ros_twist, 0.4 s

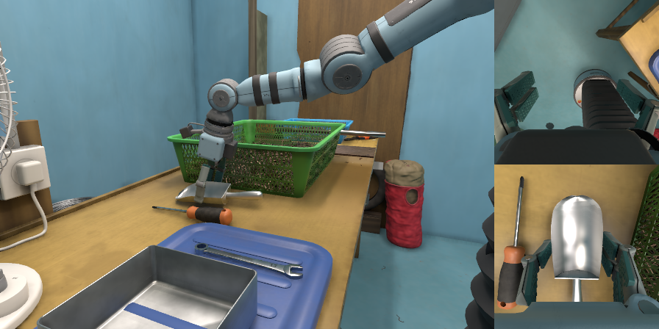R 413 -609 35, 14 -27 -95, -58 -80 14, 74. L 552 212 200, 0 0 -100, 0 -100 0, 120. Camera 571 84 269, -34 -91 -24, -93 36 -1

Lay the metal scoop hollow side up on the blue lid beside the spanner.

right_twist: {linear: {x: 0.000, y: 0.020, z: 0.045}, angular: {x: 0.00, y: 0.00, z: 0.00}}
right_gripper: {position: 0.064}
left_twist: {linear: {x: 0.000, y: 0.000, z: 0.000}, angular: {x: 0.00, y: 0.00, z: 0.00}}
left_gripper: {position: 0.120}
